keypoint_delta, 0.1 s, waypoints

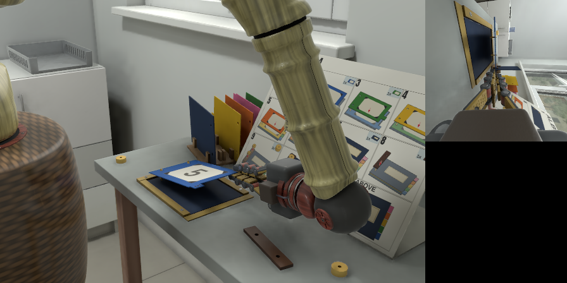R 57 396 843, -49 20 85, -13 -98 15, 1. Base. Camera 452, 0 37 93, 100 0 0

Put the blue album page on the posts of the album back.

R497509498506493505507501503 B500500500
